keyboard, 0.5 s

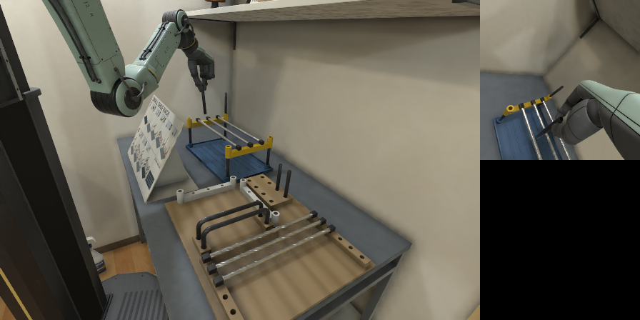R -145 202 1024, 14 99 -1, 42 -5 91, 0, tips 20 43 148, 22 69 150, 8 54 76, -13 52 67. Base. Camera 524, 2 46 89, 100 -5 0

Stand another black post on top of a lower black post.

> a64 f25 w66 i2 q10 j5
